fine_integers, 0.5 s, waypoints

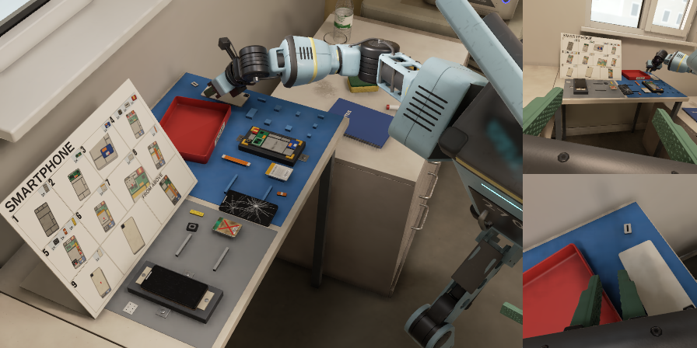R 223 -854 58, 14 -69 -71, -98 -20 -1, 21. L 411 107 252, 17 -98 -7, -98 -16 -9, 110. Base. Camera 986 257 1081, -45 -54 -71, -76 65 -1
22301,-85430,5838,19596,-16089,8092,2075,41138,10701,25215,13497,-12468,13606,11000,0,0,0

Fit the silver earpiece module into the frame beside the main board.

20510,-96263,4897,18278,-17103,7502,2075,41132,10691,25230,13497,-12470,13602,11000,8,6,3
